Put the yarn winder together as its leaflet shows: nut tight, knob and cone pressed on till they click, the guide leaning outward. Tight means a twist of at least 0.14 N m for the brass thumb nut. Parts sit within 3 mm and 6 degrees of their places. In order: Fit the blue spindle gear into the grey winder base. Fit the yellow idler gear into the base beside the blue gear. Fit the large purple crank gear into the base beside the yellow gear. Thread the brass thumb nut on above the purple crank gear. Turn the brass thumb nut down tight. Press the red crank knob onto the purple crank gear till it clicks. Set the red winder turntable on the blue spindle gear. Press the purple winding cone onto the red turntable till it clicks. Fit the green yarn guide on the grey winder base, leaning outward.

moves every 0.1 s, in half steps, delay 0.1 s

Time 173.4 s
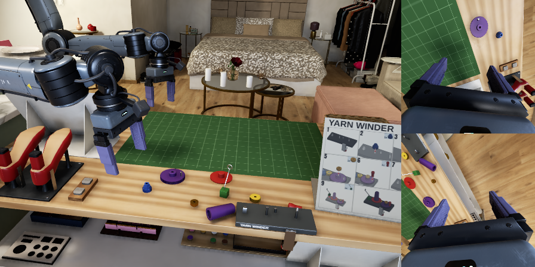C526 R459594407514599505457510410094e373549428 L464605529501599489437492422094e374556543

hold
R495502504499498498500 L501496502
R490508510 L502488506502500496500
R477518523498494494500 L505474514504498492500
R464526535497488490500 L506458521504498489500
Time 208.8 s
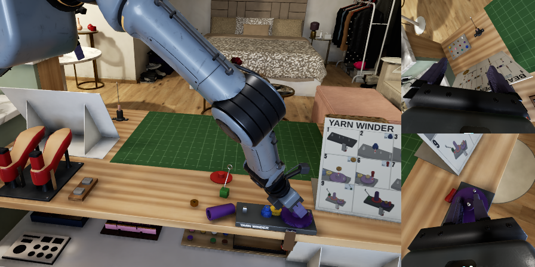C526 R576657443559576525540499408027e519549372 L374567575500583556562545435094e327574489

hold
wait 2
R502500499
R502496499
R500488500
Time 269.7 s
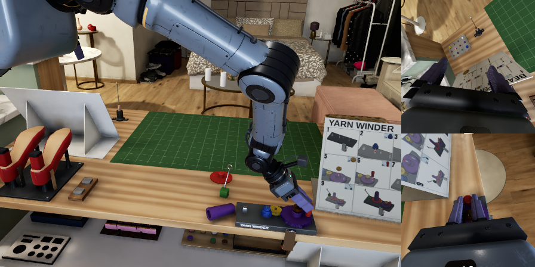C526 R582651440572568489486499401019e531541396 L374567575500583556561545435094e327575489

R500506503
R497504500
R494506499501500502500
R493508498
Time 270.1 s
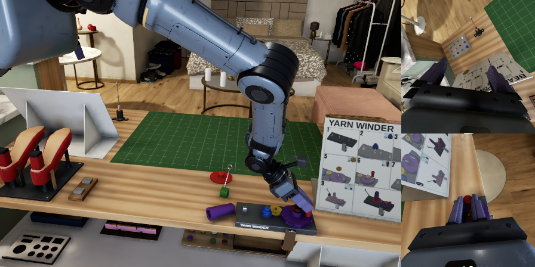C526 R582652441572568489485500401019e531541397 L375567575500583556562545435094e327575489

R492510499
R490512497
hold
R490512497
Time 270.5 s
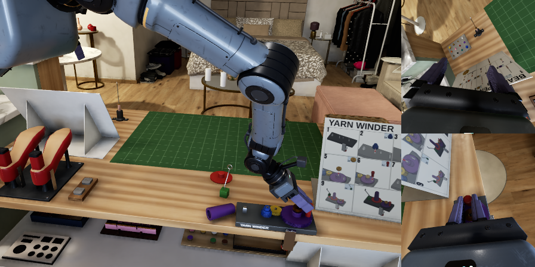C526 R582652441573567489485500401019e530541397 L375567575500583556562545435094e327575489

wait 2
R490514497
hold
R488516497
hold
R486518495
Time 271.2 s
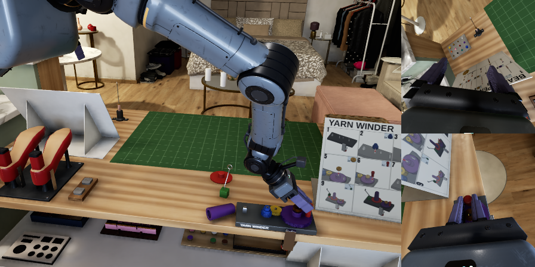C526 R582652441573567489485500401019e530542397 L375567575500583556562545435094e327575489

R486516498
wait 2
R493508500
R498502501499498506511
R500500503
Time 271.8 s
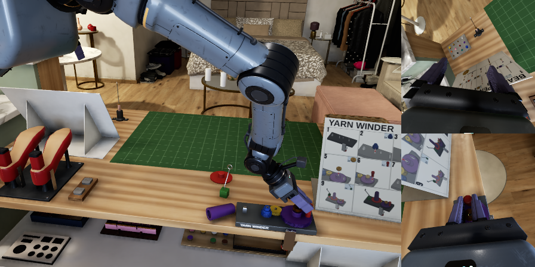C526 R582652441572568489486500401019e531541397 L375567575500583556562545435094e327575489

hold
R498500501
hold
hold
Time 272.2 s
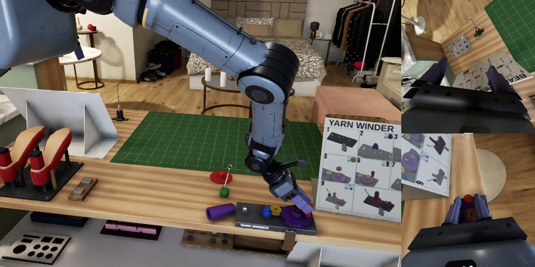C526 R582652441572569490486500401030e531541397 L374567575500583556561545435094e327575489

R502498499
R502492499
R500482500
R498466504
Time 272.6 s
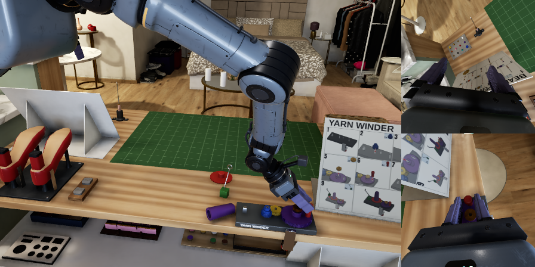C526 R582651441572569490486499401030e531540396 L374567575500583556561545435094e327575489

R494456512500498500519
R485458529498492501500
R472466549498486501500
R459482572500478503500
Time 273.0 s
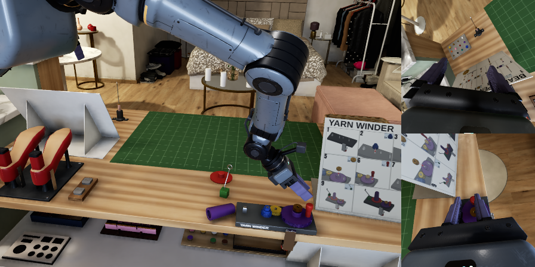C526 R578641447572569494492499400034e533535394 L374567575500583556562545435094e327575489

R450496586499474506500
R444502595499472506500
R441504598498472504500
R435506593498470504500
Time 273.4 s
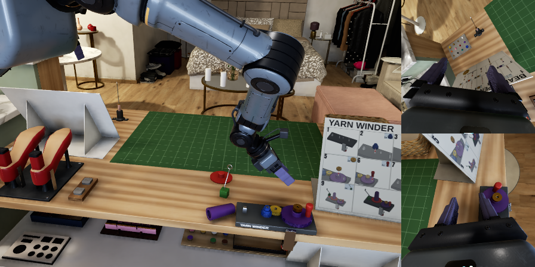C526 R567641468569572508513498401049e532538401 L374567575500583556561545435094e327575489

R430504586499470506500
R424504578499472506500
R415504570499472506500
R408504565499470506500e492504539
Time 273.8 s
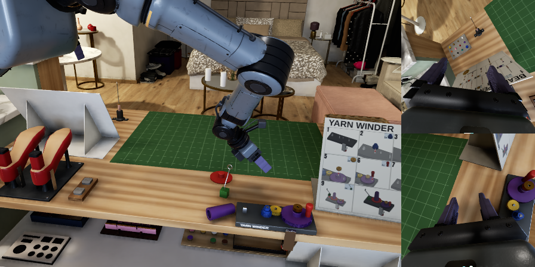C526 R550642486563575522535498406049e531541409 L374567575500583557561545435094e327575489

R408506560499470506500
R411506558499472506500
R414512553498474504500
R432524542500480503500
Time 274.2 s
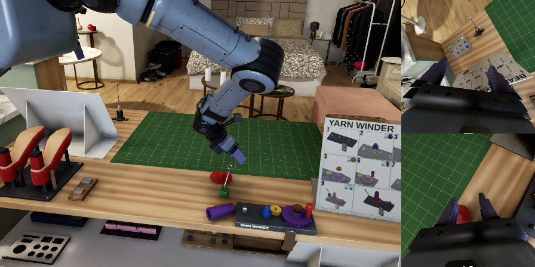C526 R530643499554577534555499416049e528543418 L374567575500583556561545435094e327574489

R450534530500486503500
R474542515501492502500
R489546506501496502500
R497536500
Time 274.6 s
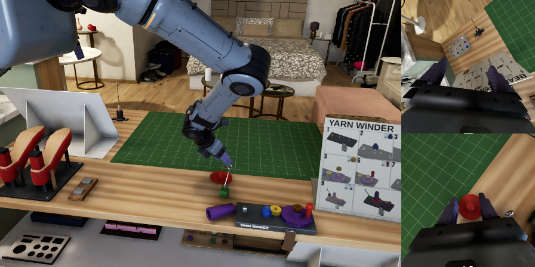C526 R523652503550578538560499420049e523547424 L374567575500583556561545435094e327574489

R500520500
R502510499
hold
hold
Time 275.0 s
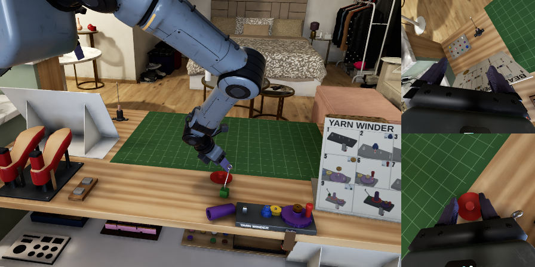C526 R523655503550578538561500420049e522548425 L374567575500583556561545435094e327574489

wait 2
R500506500
R500514500
R498526501500500497500
R500534500502502496500
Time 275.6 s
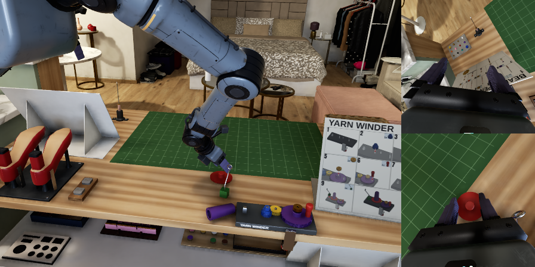C526 R523657504550578538560500420049e520550426 L374567575500583556562545435094e327574489

R499528498
R500516500500500500460
R501508502500500500460
R500506500500500500460
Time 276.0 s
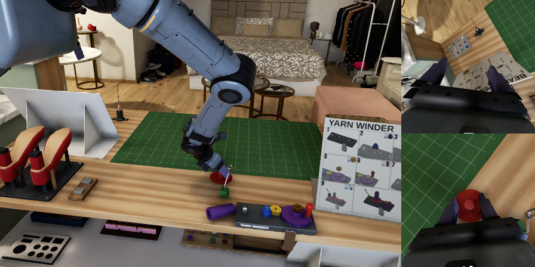C526 R523663504552577538560499420049e518553428 L374567575500583556561545435094e327574489

hold
R500500500500500500462
hold
R500500500
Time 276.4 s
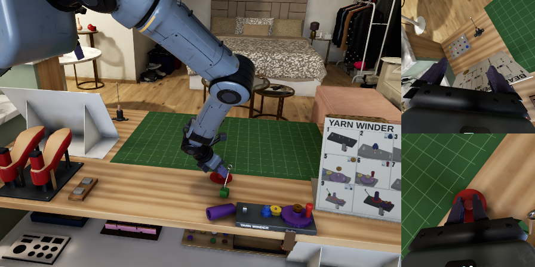C526 R523663504552577538560499420022e517553428 L374567575500583556561545435094e327574489

hold
hold
R500490500
R500478500
R502460499
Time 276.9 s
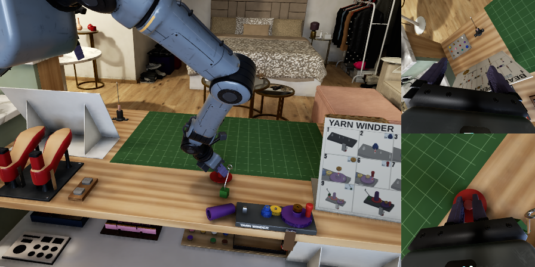C526 R523661503552577538560499420022e519552427 L374567575500583556561545435094e327574489

R502442499
R505424496500504500500
R509412488500508500500
R514408479500512500500
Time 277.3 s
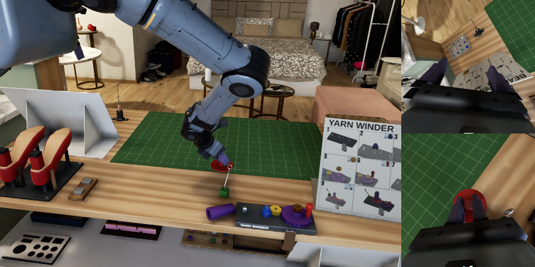C526 R524645502553577537558500418022e526545420 L374567575500583556561545435094e327574489

R519412468500516500500
R530430450500518500500
R539452432499520498500
R550476417499520498500
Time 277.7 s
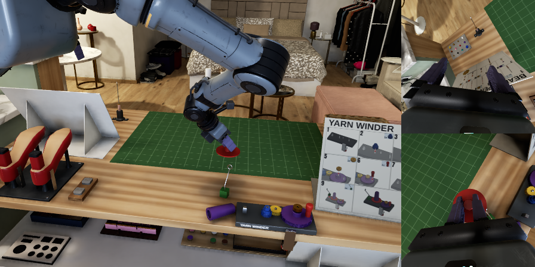C526 R529629491557577530547500412022e531540407 L374567575500583556562545435094e327574489

R556494405500518500500
R558500401500518500500
R556504402500518500500
R551518408500518500500
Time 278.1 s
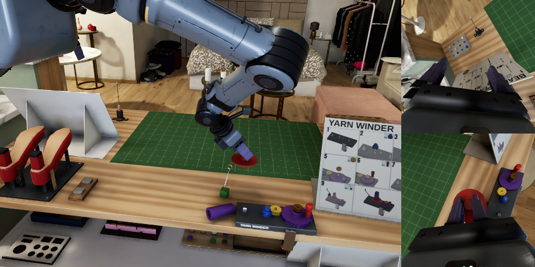C526 R542628470561577522534500406022e535532393 L374567575500583556561545435094e327574489

R547532416500518500500
R540550427500520500500
R534564436500518500500
R528566448500516500500
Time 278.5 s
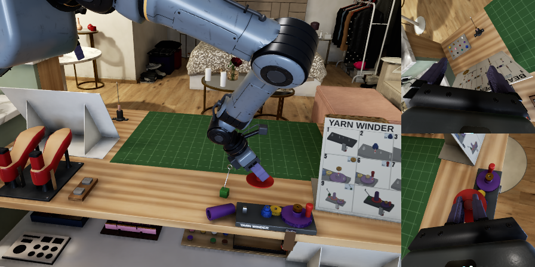C526 R551639453563577513520500402022e534531388 L374567575500583556562545435094e327574489

R523560457500514500500
R517542469500510500500
R508526481500506500500
R506512491e500502507
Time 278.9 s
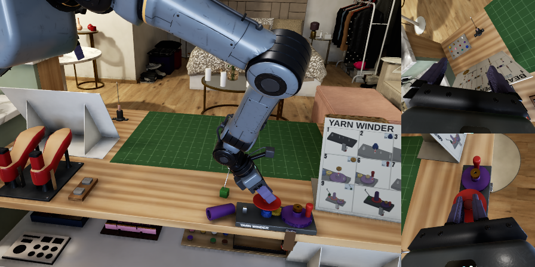C526 R554649446564577507512500401022e533535389 L374567575500583556561545435094e327574489

hold
hold
hold
hold
hold
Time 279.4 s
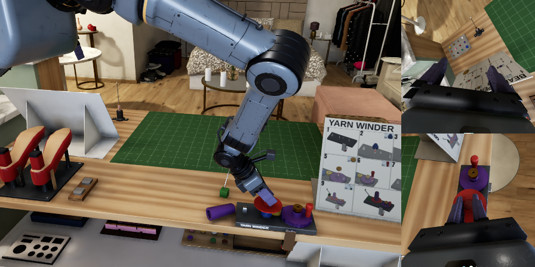C526 R555649445564577507512500401022e533535389 L374567575500583556561545435094e327574489

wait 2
R498504501
R498506501
R497506500498500501500
R500508500
R500510500
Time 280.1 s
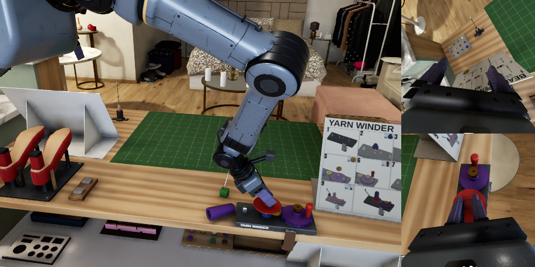C526 R554650445564577507512499401022e533536390 L374567575500583556561545435094e327574489

R500510500
R500510500
R500500500
hold
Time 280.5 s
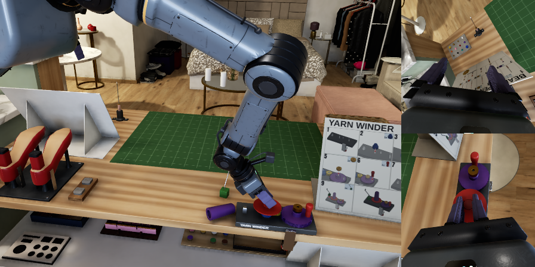C526 R554652446564577506512499401022e532536391 L375567575500583556562545435094e327574489

hold
hold
hold
hold
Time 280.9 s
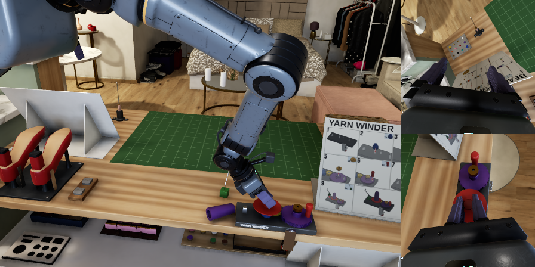C526 R554652445564577507512499401022e532536390 L374567575500583556561545435094e327575489

R500500500500498500500
R499502498500494500500
R496504498503486500500
R497506500501474502500
R496506501498466501500
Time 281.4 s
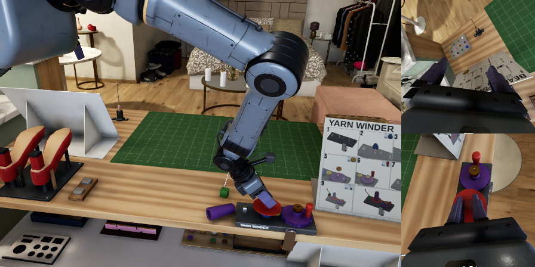C526 R554652445563577513519500402022e533534389 L375567575500583557562545435094e327574489

R496506501498464501500
R496506501501464502500
R494504502501462502500
R494504502498462501500
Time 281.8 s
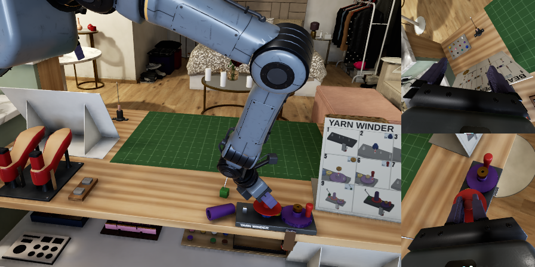C526 R554652446557577529545500411022e534531387 L375567575500583556562545435094e327575489

R493504500498462501500
R493504500500464500500
R493502500500466500500
R493502500498472501500
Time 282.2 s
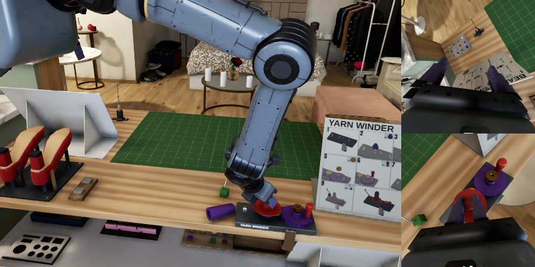C526 R554652447548576544568500426022e534529385 L375567575500583556562545435094e327575489

R494502499498492501500
R496502498500512500500
R496504498500524500500
R498506497500528503500
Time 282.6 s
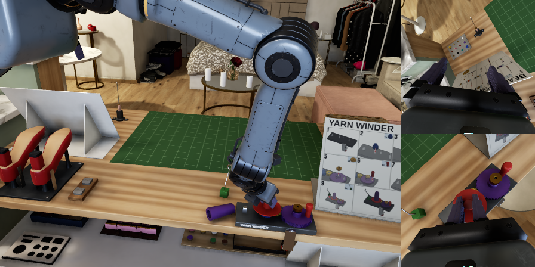C526 R554652447547576544569499427022e534530385 L374567575500583556562545435094e327574489

R498508497500522503500
R496508498498514501500
R496508498498508501500
R496508498
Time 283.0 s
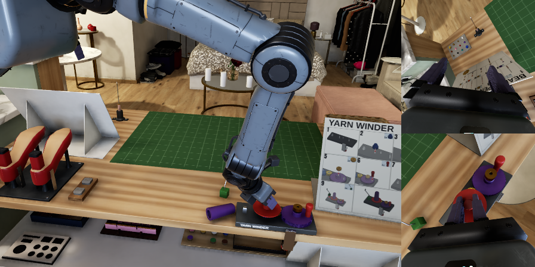C526 R554653446553577537558499418022e534531386 L375567575500583556562545435094e327574489

hold
hold
R496504498500500500511
hold
hold
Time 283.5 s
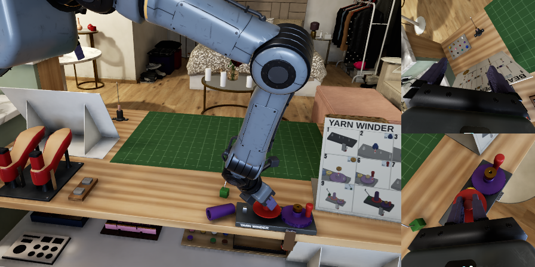C526 R554654446553576537557500418022e534532386 L375567575500583556562545435094e327574489

hold
hold
hold
R500498500
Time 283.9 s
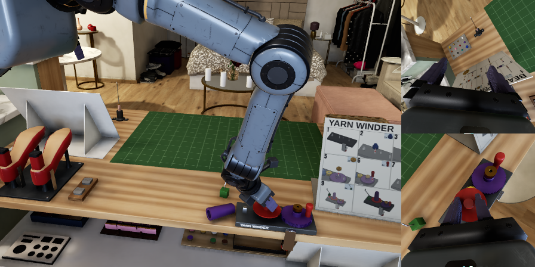C526 R553654446553577536557500418033e534532387 L374567575500583556561545435094e327575489

R500490500
R500482500500500503513
R498472501498500504500
R493466500495502506500
